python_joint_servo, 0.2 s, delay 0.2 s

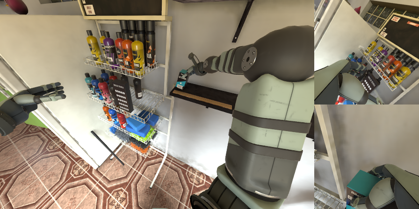R joints 160 14 -40 92 -24 -9 50, 575 -473 255, 61 38 -70, 53 -85 0, 48, tips 13 9 105, 18 69 105, 3 70 105, -10 70 102. L joints 144 61 66 125 21 10 37, 496 83 358, 24 -97 -6, -97 -24 8, 81, tips 13 10 103, 18 -89 104, 3 -89 105, -11 -90 102. Torso joints 813. Camera 129 -41 524, 67 -37 -64, -48 -88 0
right.servo_j([2.798, 0.242, -0.693, 1.608, -0.423, -0.162, 0.874])
right.gripper.move(0.048)
right.move_thumb(0.013, 0.009, 0.105)
right.move_index(0.018, 0.069, 0.105)
right.move_middle(0.003, 0.070, 0.105)
right.move_ring(-0.010, 0.070, 0.102)
left.servo_j([2.513, 1.071, 1.145, 2.174, 0.375, 0.181, 0.646])
left.gripper.move(0.081)
left.move_thumb(0.013, 0.010, 0.103)
left.move_index(0.018, -0.089, 0.104)
left.move_middle(0.003, -0.089, 0.105)
left.move_ring(-0.011, -0.090, 0.102)
torso.move(0.813)

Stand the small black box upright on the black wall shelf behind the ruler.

right.servo_j([2.801, 0.237, -0.693, 1.616, -0.422, -0.158, 0.875])
right.gripper.move(0.034)
right.move_thumb(0.015, 0.022, 0.104)
right.move_index(0.018, 0.062, 0.104)
right.move_middle(0.004, 0.066, 0.104)
right.move_ring(-0.010, 0.069, 0.102)
